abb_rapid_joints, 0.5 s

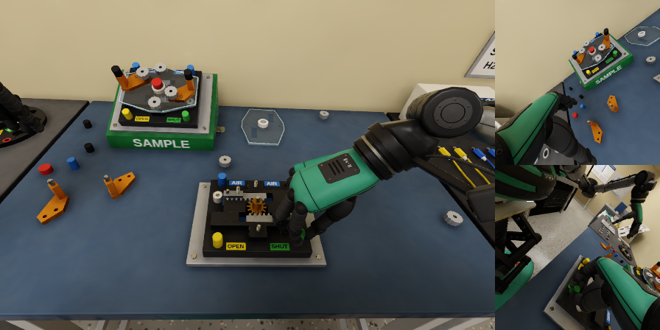R joints 124 90 -110 138 120 -60 -44, 334 -170 66, 0 8 -100, 9 99 8, 6, tips 15 37 124, 24 56 125, 6 60 125, -10 43 56, -22 42 51. L joints 71 58 -36 124 65 -94 40, 496 205 154, 0 0 -100, -99 17 0, 96, tips 15 12 123, 21 -106 124, 4 -106 125, -13 -107 122, -28 -104 102. Torso joints 180. Base. Head -16 32. Camera 176 -24 379, 69 -23 -69, -26 -96 6
T_ROB_R: MoveAbsJ [124.1,90.3,-110.2,138.0,119.6,-59.6,-44.1], vmax, fine, tool0;
T_ROB_R: g_MoveTo 5.7;
T_ROB_R: Set_thumb [15.2,37.0,124.1];
T_ROB_R: Set_index [23.6,55.6,125.3];
T_ROB_R: Set_middle [6.4,59.8,125.0];
T_ROB_R: Set_ring [-10.4,43.3,55.7];
T_ROB_R: Set_little [-22.1,42.1,50.9];
T_ROB_L: MoveAbsJ [71.2,58.5,-35.6,124.1,64.8,-94.4,40.3], vmax, fine, tool0;
T_ROB_L: g_MoveTo 96.0;
T_ROB_L: Set_thumb [15.0,12.1,123.0];
T_ROB_L: Set_index [21.1,-105.7,124.2];
T_ROB_L: Set_middle [3.9,-106.4,125.5];
T_ROB_L: Set_ring [-12.5,-106.9,121.5];
T_ROB_L: Set_little [-28.1,-104.4,102.2];
Set_torso [180.5];
Set_base [0.0,0.0,0.0];
Set_head [-15.6,31.9];

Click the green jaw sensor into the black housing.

T_ROB_R: MoveAbsJ [122.9,90.3,-110.9,137.9,118.4,-58.4,-44.8], vmax, fine, tool0;
T_ROB_R: g_MoveTo 0.0;
T_ROB_R: Set_thumb [17.0,50.0,119.8];
T_ROB_R: Set_index [22.8,49.7,123.2];
T_ROB_R: Set_middle [6.1,52.8,122.1];
T_ROB_R: Set_ring [-10.6,43.6,55.4];
T_ROB_R: Set_little [-21.8,42.1,51.0];
T_ROB_L: Set_thumb [15.0,12.0,123.1];
T_ROB_L: Set_middle [3.9,-106.3,125.5];
Set_head [-15.8,31.9];
